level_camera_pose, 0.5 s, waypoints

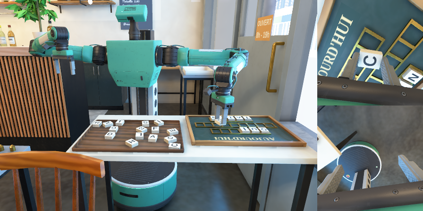R -533 175 1215, 0 100 0, -90 0 43, 110. L 285 358 927, 0 100 0, -32 0 95, 43. Base. Camera 429, 0 30 95, 100 1 0
R367544554500600500410500543110 L571590482500600500468500595043 B500500500

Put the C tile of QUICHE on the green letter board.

L588594478500600499503501600034
